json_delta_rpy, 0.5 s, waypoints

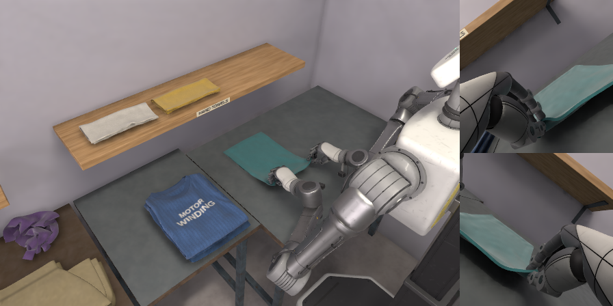R 512 -152 54, 51 5 -86, 85 7 52, 0, tips 19 50 133, 26 63 136, 7 54 133, -11 53 131. L 526 55 49, 51 -7 -86, -85 10 -51, 0, tips 18 -47 132, 24 -64 135, 6 -62 135, -11 -57 131. Base. Camera -128 865 1139, 57 -48 -67, -64 -77 0

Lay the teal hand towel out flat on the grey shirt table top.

{"right": {"position": {"x": -100.2, "y": 1.0, "z": -13.8}, "rotation": {"roll": 0.3, "pitch": -1.9, "yaw": 0.0}, "thumb": {"thumb_x": 0.9, "thumb_y": 15.3, "thumb_z": -7.2}, "index": {"index_x": -3.3, "index_y": -16.3, "index_z": -6.3}, "middle": {"middle_x": -0.1, "middle_y": -1.7, "middle_z": -0.9}}, "left": {"position": {"x": -101.7, "y": 2.1, "z": -13.7}, "rotation": {"roll": 0.1, "pitch": -2.5, "yaw": 0.0}, "thumb": {"thumb_x": 1.0, "thumb_y": -12.8, "thumb_z": -5.2}, "index": {"index_x": -1.7, "index_y": 12.8, "index_z": -4.9}, "middle": {"middle_x": -0.2, "middle_y": 6.6, "middle_z": -3.0}, "ring": {"ring_x": 0.0, "ring_y": -0.4, "ring_z": 0.0}}, "base": {"forward": 0.0, "left": -0.2, "turn_left": 0.0}}
